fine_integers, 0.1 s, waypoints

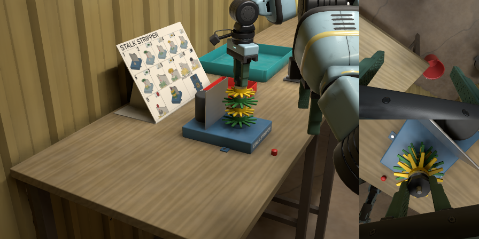R 549 -390 195, 0 0 -100, 46 -89 0, 32. L 428 57 287, 0 0 -100, 0 100 0, 110. Base. Camera 586 820 629, 11 -90 -42, -99 -12 -2
54875,-38984,19510,30486,7480,10,3249,42844,5671,28681,5,-31416,3,11000,0,0,0

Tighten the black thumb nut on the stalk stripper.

54863,-38995,19574,30453,7621,11,0,42841,5670,28673,4,-31416,2,11000,59,36,6
